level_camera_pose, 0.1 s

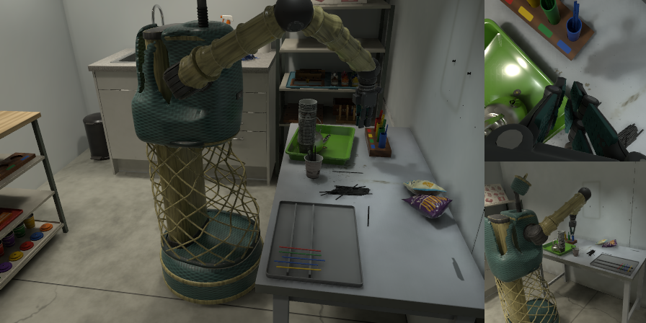R 480 607 1539, 5 99 11, 21 10 -97, 11. Base. Camera 778, -2 45 89, 100 4 0
R620652635505599511521510403011 B500500500

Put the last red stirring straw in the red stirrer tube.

R614653622498600510518510402011
